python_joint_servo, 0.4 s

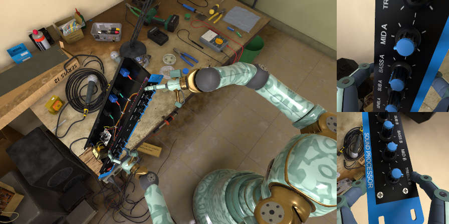R joints 104 9 -64 83 49 -66 4, 552 105 387, 76 48 -42, -4 69 72, 43, tips 0 -30 96, 0 24 97. L joints 53 60 -57 95 138 32 -16, 581 293 174, 100 1 6, 4 -81 -59, 44, tips 0 38 94, 0 -17 95. Torso joints 238. Camera 303 356 892, 28 -38 -88, -77 -63 3
right.servo_j([1.813, 0.161, -1.113, 1.441, 0.862, -1.156, 0.062])
right.gripper.move(0.043)
right.move_thumb(0.000, -0.030, 0.096)
right.move_index(0.000, 0.024, 0.097)
left.servo_j([0.916, 1.042, -1.001, 1.649, 2.415, 0.561, -0.280])
left.gripper.move(0.044)
left.move_thumb(0.000, 0.038, 0.094)
left.move_index(0.000, -0.017, 0.095)
torso.move(0.238)

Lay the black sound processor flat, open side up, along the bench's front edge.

right.servo_j([1.805, 0.188, -1.101, 1.475, 0.855, -1.152, 0.074])
right.gripper.move(0.028)
right.move_thumb(0.000, 0.004, 0.083)
right.move_index(0.000, -0.020, 0.066)
left.servo_j([0.933, 1.045, -1.004, 1.661, 2.428, 0.578, -0.313])
left.gripper.move(0.029)
left.move_thumb(0.000, -0.008, 0.081)
left.move_index(0.000, 0.018, 0.068)
